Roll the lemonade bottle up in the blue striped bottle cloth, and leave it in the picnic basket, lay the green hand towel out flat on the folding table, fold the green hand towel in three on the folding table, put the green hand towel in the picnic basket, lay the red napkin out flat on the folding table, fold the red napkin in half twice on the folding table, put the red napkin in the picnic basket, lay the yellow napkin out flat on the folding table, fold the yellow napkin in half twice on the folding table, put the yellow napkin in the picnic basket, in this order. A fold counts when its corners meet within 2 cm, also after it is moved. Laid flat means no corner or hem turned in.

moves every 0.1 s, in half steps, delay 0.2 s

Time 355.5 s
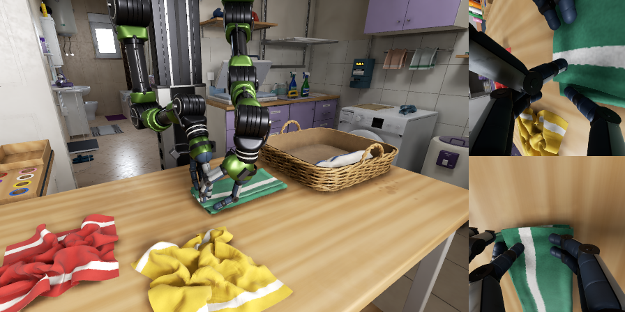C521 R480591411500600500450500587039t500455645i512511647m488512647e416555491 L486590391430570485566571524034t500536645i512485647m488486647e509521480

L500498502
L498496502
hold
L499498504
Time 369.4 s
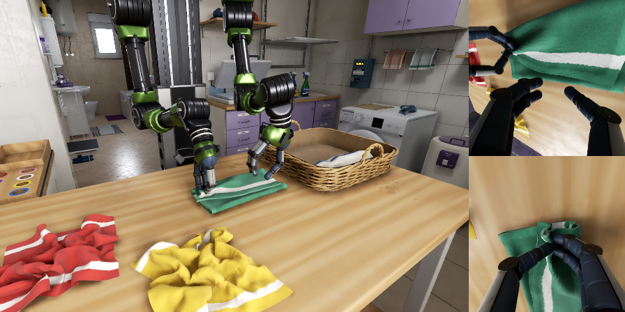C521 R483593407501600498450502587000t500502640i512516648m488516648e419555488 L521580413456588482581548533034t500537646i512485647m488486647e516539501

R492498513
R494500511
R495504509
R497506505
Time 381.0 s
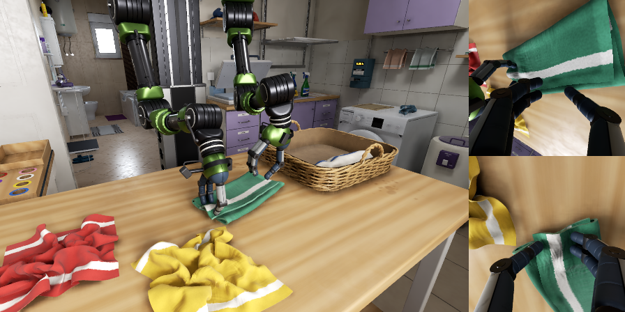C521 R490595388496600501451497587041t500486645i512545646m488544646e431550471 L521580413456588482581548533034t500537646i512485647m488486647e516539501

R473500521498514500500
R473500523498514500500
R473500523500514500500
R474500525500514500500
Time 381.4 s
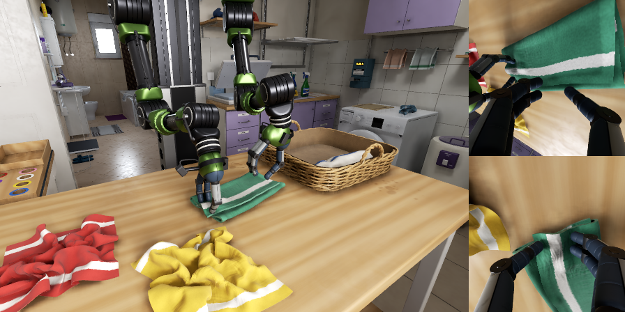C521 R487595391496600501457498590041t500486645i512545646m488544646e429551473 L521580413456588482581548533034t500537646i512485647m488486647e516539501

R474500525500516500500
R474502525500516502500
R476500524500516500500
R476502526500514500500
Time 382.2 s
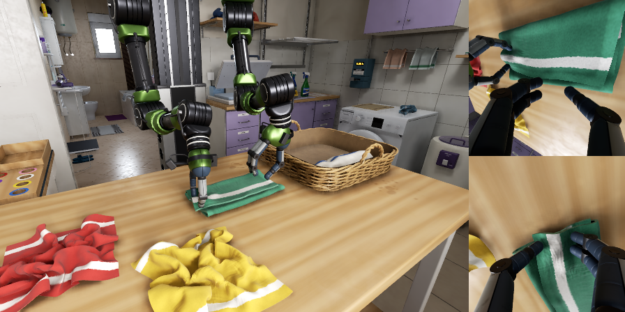C521 R479595398496600502471497596041t500486645i512545646m488544646e424553481 L521580413456588482581548533034t500537646i512485647m488486647e516539501

hold
R495500507500502502500
hold
hold
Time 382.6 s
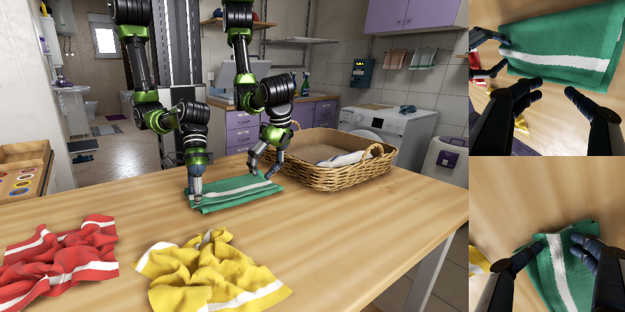C521 R477595401496600501476498597041t500486645i512545646m488544646e421554484 L521580413456588482581548533034t500537646i512485647m488486647e516539501

hold
R500492502
R500486502
R500478502
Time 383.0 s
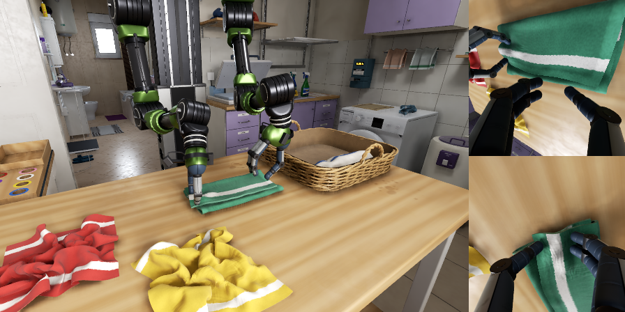C521 R477595401496600502477497597041t500486645i512545646m488544646e421554483 L521580413456588482581548533034t500537646i512485647m488486647e516539501

R502474502
R502472502
R500474502
R500480502
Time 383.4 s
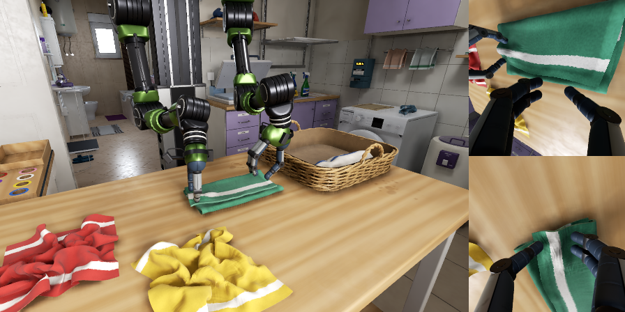C521 R477592401496600502477497597042t500486645i512545646m488545646e422554483 L521580413456588482581548533034t500537646i512485647m488486647e516539501

hold
hold
hold
hold
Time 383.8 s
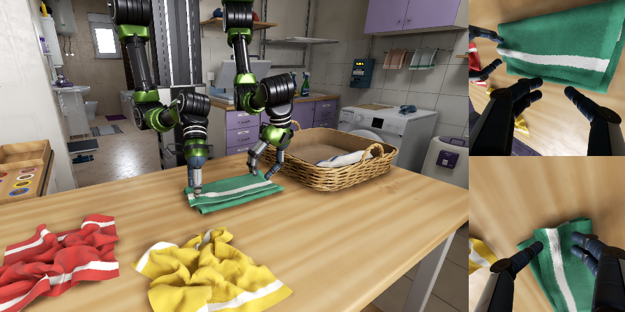C521 R477589401496600502477497597042t500486645i512545646m488545646e422554483 L521580413456588482581548533034t500537646i512485647m488486647e516539501

R500498500500502498500
hold
hold
R498498502
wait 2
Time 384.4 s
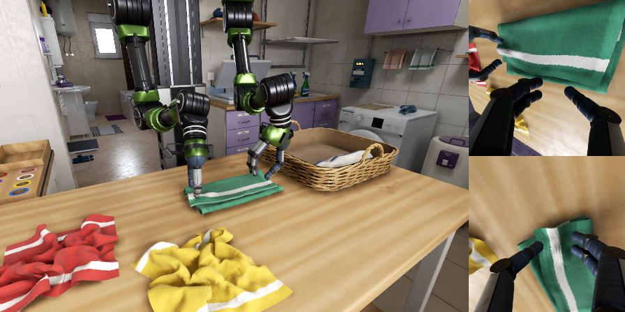C521 R477589401497600502477498597042t500486645i512545646m488545646e422554482 L521580413456588482581548533034t500537646i512485647m488486647e516539501

hold
Rt500490500i500491500m500491500
Rt500480501i500485501m500485501
Rt500479501i500487502m500487502
Rt500478500i500488502m500488502
Rt500483499i500487501m500487501
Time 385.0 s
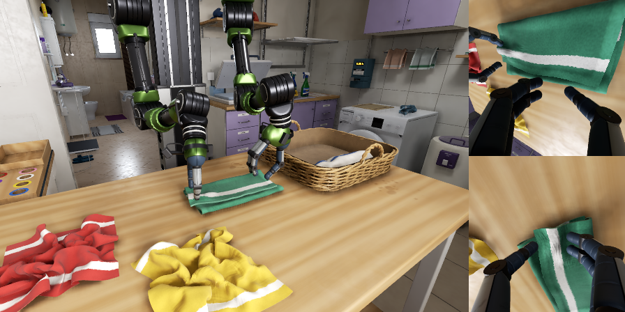C521 R477589401497600502477498597045t500473646i512536647m488536647e422554483 L521580413456588482581548533034t500537646i512485647m488486647e516539501

Ri500485499m500486499
Ri500485498m500485498
Ri500488498m500488498
Rm500492499
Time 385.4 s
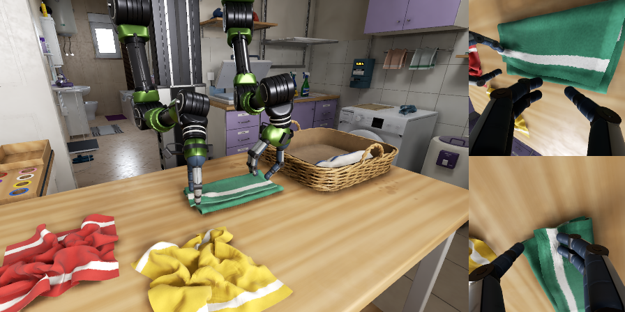C521 R477589401497600502477498597050t500454645i512521648m488522648e422554483 L521580413456588482581548533034t500537646i512485647m488486647e516539501

hold
hold
hold
R495500517498494498500
R489502532493488495500
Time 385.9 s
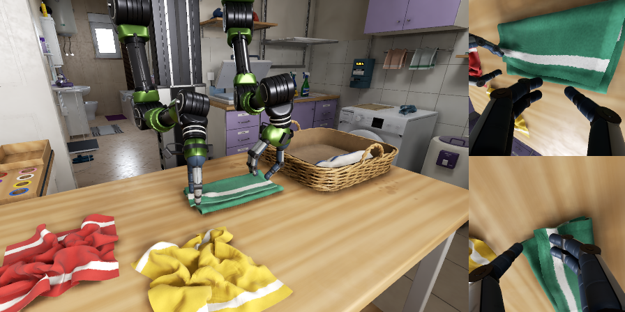C521 R477589401497600502477498597041t500453645i512512646m488512646e422554483 L521580413456588482581548533034t500537646i512485647m488486647e516539501

R485504545491484493500
R485502545488482492500
R488504538488482492500
R492506528489482494500
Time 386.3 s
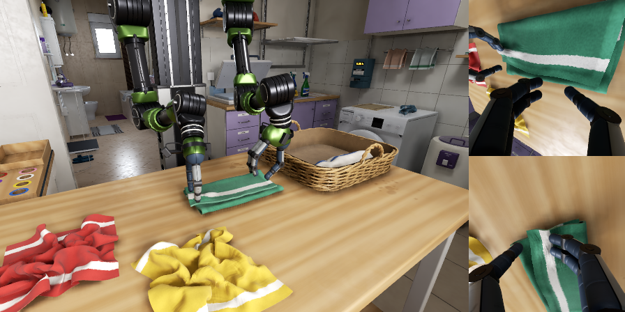C521 R476590405499600498472501596041t500453645i512512646m488512646e419555487 L521580413456588482581548533034t500537646i512485647m488486647e516539501

R495508517491486495500
R497508509
R499508504
R500508502
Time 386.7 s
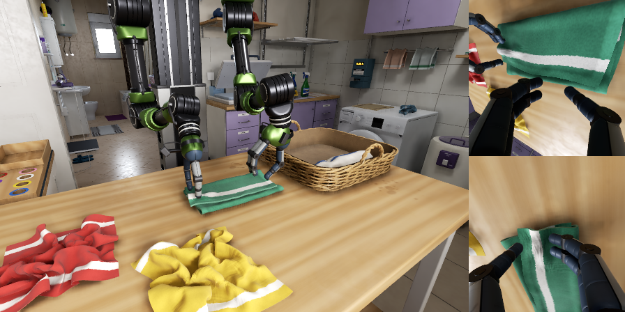C521 R474591409503600493463508593041t500453645i512512646m488512646e413555494 L521580413456588482581548533034t500537646i512485647m488486647e516539501

R500510502
R498512502
R498514502
R498512502
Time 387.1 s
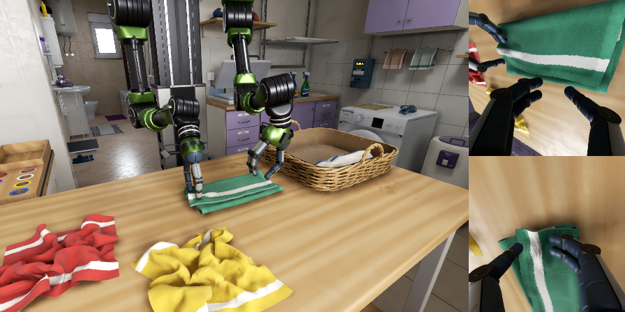C521 R474592409503600492462508592041t500453645i512512646m488512646e412555495 L521580413456588482581548533034t500537646i512485647m488486647e516539501

R500508502
R500504502
hold
hold
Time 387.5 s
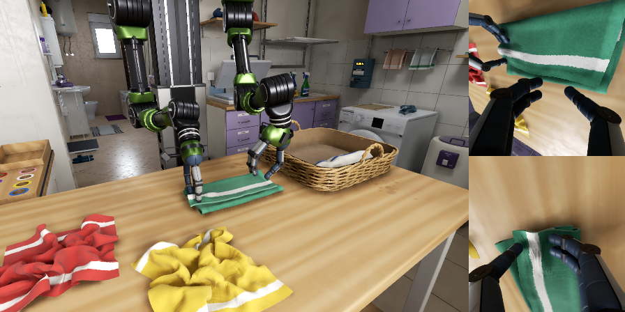C521 R474594409503600492462508592041t500453645i512511646m488512646e412555496 L521580413456588482581548533034t500537646i512485647m488486647e516539501

Rt500510500
Rt500521501
Rt500522500
Rt500523497
Rt500523495
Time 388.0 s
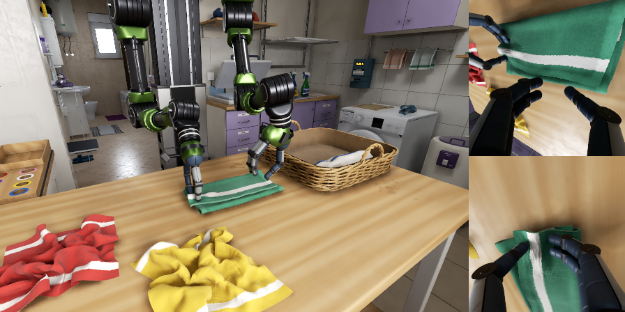C521 R474594409503600492462508592028t500466646i512511646m488512646e412555496 L521580413456588482581548533034t500537646i512485647m488486647e516539501

Rt500522495
Rt500519495
Rt500518494
hold
